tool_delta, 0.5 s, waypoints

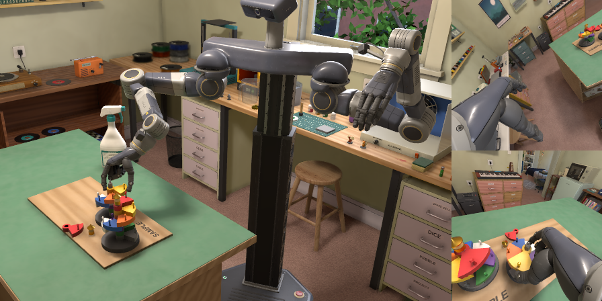R -336 754 1323, -3 89 -45, -100 0 7, 43, tips 15 7 124, 14 86 125, 7 45 63, -10 43 56, -22 42 51. L 403 448 1196, -6 100 0, 63 4 77, 96, tips 15 12 123, 21 -106 124, 4 -106 125, -13 -107 122, -28 -104 102. Base. Camera 885, 1 42 91, 100 -3 0

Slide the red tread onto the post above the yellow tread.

R500500497500500501508t500495500i500507500m500499508r500498507l501498506 L500500500500500500500 B500500500
